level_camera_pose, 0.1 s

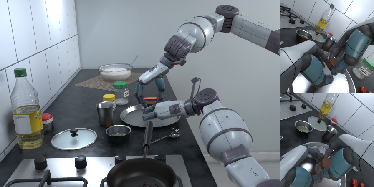R 36 381 1032, 0 100 0, -100 0 -8, 33, tips 20 28 153, 34 82 155, 9 82 154. L 42 423 1023, -46 45 76, 85 0 52, 36, tips 21 -29 153, 30 -85 154, 6 -84 154. Camera 1358, -1 31 95, 100 2 0
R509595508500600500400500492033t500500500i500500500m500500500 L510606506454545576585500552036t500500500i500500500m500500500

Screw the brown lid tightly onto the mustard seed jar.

R509596508500600500405500531019t503509499i499495499m500496499 L510606506454545576585500552021t502476494i500517496m500508498
